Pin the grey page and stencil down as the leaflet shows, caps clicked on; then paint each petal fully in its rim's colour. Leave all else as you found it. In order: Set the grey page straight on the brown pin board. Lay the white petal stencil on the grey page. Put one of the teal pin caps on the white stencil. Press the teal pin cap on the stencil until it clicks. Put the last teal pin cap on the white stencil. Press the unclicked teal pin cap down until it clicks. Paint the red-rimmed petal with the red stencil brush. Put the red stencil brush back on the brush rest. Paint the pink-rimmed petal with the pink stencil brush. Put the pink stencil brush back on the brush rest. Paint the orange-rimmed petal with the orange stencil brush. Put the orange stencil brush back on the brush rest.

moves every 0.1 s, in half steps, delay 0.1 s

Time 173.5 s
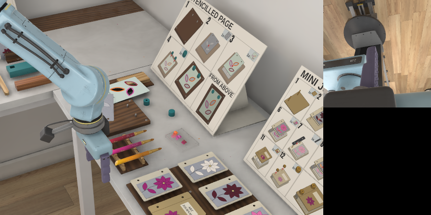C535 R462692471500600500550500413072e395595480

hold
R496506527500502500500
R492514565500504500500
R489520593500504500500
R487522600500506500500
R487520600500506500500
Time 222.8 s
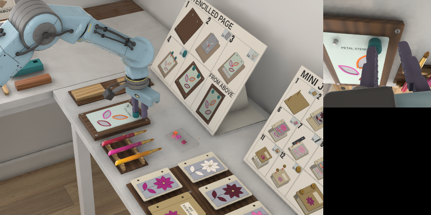C535 R485722560499600500571501430027e430629517

R506474513509470498500
R507484515509466498500
R506490516510464499500
R506492516510464499500
R507496515510464499500
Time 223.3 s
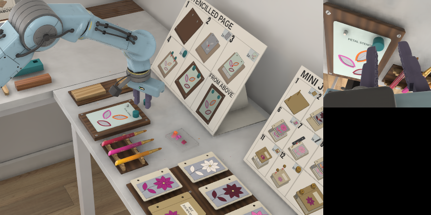C535 R487716563499600507588504452027e431628513

R506498516510464499503
R504502515510464499500
R504504515510466499500
R506506516510464499500
R506508513510464499500
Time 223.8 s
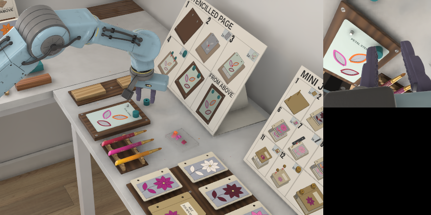C535 R488716567496599515599507485030e435631510

R506510513510464499500
R506508513510466499500
R506506516510466499500
R504506515510464499500
R506508513510464499500
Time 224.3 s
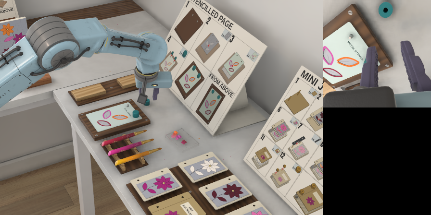C535 R490718571490597522598506519030e441637508

R506508513510464499500
R504508515510466499500
R504508515510466499500
R506506513510466499500
R505506512508468501500
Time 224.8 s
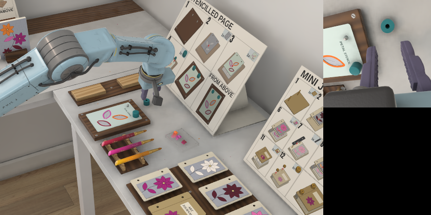C535 R491720575482595526586502551030e445645507

R502504506506480500500
hold
R500500500500498500500
hold
hold
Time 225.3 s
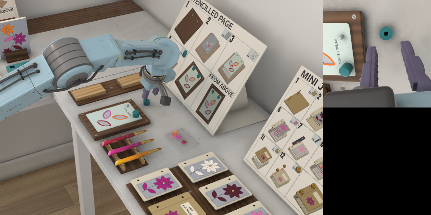C535 R492720577478594526577500564030e447649508

hold
R498508504509500508500
R496518508521500516500
R498522507524502519500
R496518508523500518500
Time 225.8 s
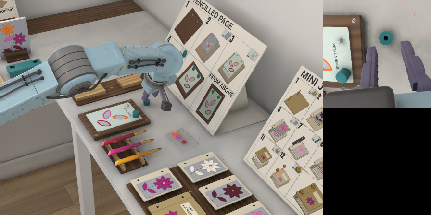C535 R491723578471589535577500564030e450653506

R495518510517500514500
R495522509509500508500
R493520511504500505500
R495518510
R497512505
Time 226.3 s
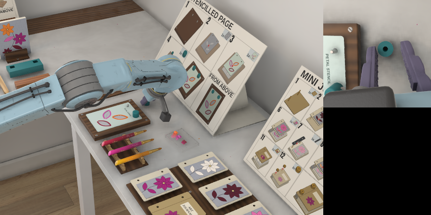C535 R490728580463582544577500564030e453661503

hold
hold
R500500500500500500470
hold
hold
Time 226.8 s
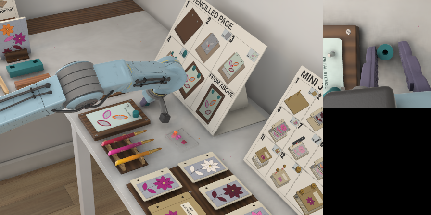C535 R490729581463582544577500564022e454662504

hold
hold
hold
R500494500488500489500
R500490500475500479500
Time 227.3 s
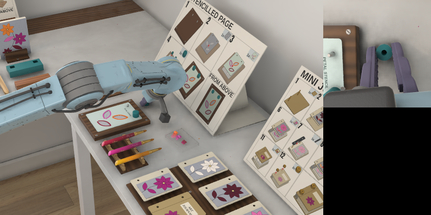C535 R490729581464582543577500564018e454662504

R498488501471500475500
R500492500471500475500
R500494500469500476500
R500496500469500476500
R500498500471500475500
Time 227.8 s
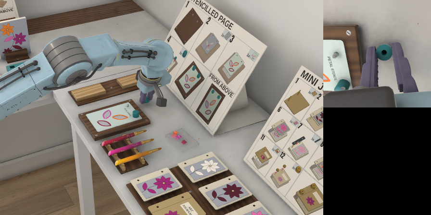C535 R490727581484597519577500564018e446651513

R500500500471500475500
R500502500471500475500e469488544
R500504500469500476500
R502502499469500476500
R500500500469498476500
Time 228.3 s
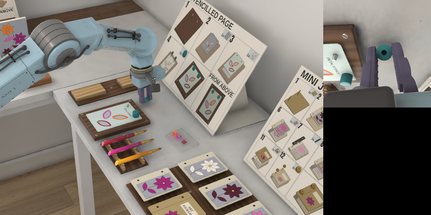C535 R490727580507599492577500564018e437647526

R500500500471498475500
R502502499471500475500
R500502500471500475500
R500502500469500476500
R499502498469500476500
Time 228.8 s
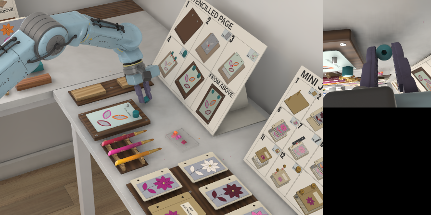C535 R490727580529589466577500564018e428648539

R499504498471500475500
R500502497471500475500
R502504499469500476500
R502506499471500478500
R500504500474500478500
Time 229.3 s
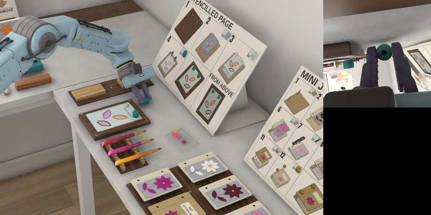C535 R490727580547568443577500564018e419656552

R500500500483500486500
R500500500
hold
R500500500500500500500
R500500500
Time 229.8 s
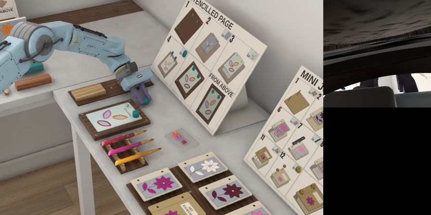C535 R490727580552557437577500564018e416662557

hold
hold
R500504500
R500506500
R500506500
R500506500500500500511
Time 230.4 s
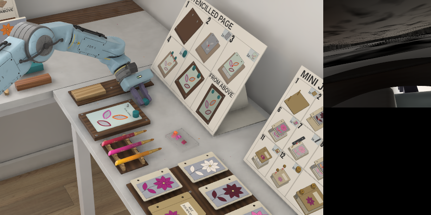C535 R490728580552557437577500564018e416662557

hold
hold
hold
hold
hold
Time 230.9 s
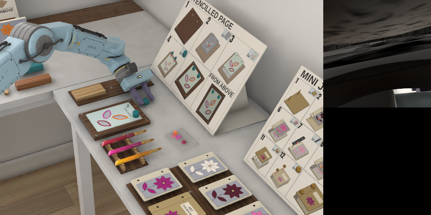C535 R490728580553557437577500564030e416662557

hold
R497504500512500511500
R495502497525500521500
R493500498532500525500
R496498501530500527500
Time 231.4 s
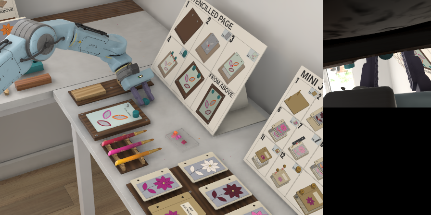C535 R490728580548566442577500564030e418658554

R500496500529500525500
R500498500529500522500
R500498500531500524500
R500500503529500525500
R500500500529500525500
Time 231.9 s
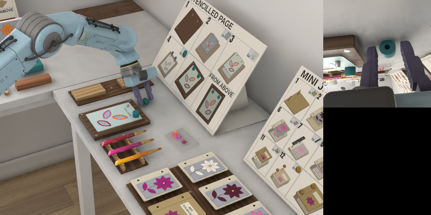C535 R489728580530588464577500564030e426648542

R500498500531500524500e540488442
R500498500531500524500
R500500500531500524500
R500500500529500525500
R502500499529500525500
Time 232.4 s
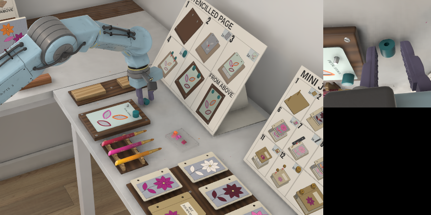C535 R489728580509599490577500564030e436646527

R502500499529500525500
R500500500529500525500
R500500500529502525500
R500500500531502524500
R500500500529500522500
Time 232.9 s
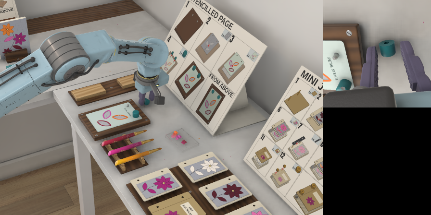C535 R489728580485597517577500564030e445650514

R500504500528500524500
R501506502529500525500
R503504500526500522500
R503502500517500514500
hold
